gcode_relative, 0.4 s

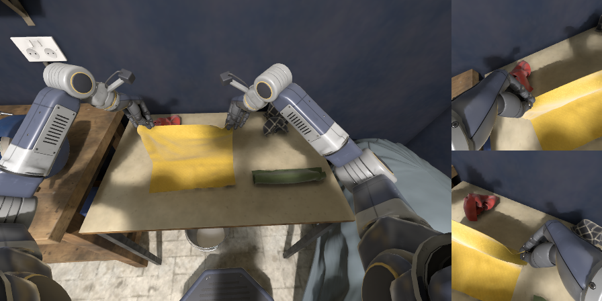R 577 -39 983, -14 39 -91, 99 1 -15, 0, tips 13 40 125, 20 49 125, 4 49 126, -13 47 121, -28 49 109. L 576 227 997, -14 -33 -93, -99 0 15, 0, tips 14 -43 123, 23 -47 125, 4 -48 126, -13 -47 122, -28 -49 109. Base. Head -3 50. Camera 111 -3 1403, 64 -4 -77, -5 -100 0

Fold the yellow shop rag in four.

T1 G91 G1 X26.0 Y0.6 Z-25.3 A-0.9 B1.4 C0.2 S0.0
T2 G91 G1 X25.5 Y-0.6 Z-25.3 A0.7 B1.8 C-0.1 S0.0
